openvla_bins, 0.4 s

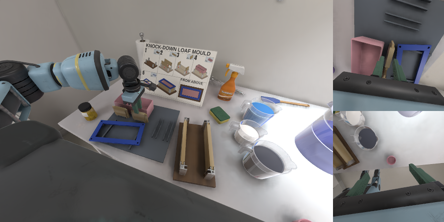R 417 114 165, 0 68 73, 94 25 -23, 110. L -138 -11 579, 0 68 73, -29 70 -65, 25. Base. Head 20 47. Camera 511, 0 -69 -73

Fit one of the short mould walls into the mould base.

128 128 128 128 128 128 255 129 138 135 128 130 127 57 128 128 128 128 128
